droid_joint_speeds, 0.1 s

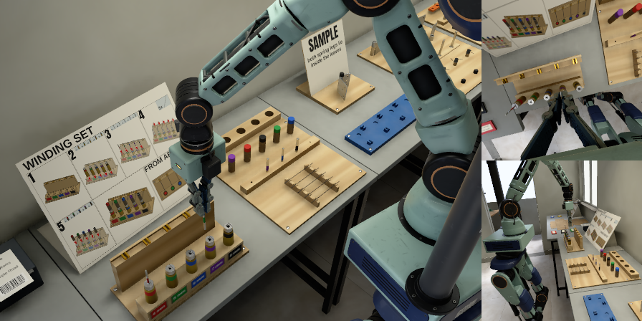R joints -29 31 23 107 -18 45 52, 351 344 202, 1 -1 -100, 17 -99 1, 4. Torso joints 427. Base. Camera -303 677 1049, 60 -39 -70, -54 -84 1

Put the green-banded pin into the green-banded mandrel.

[-0.46, 0.18, 0.01, -0.44, -0.01, 0.28, 0.37, 1.00, 0.000, 0.000, 0.000, 0.00]
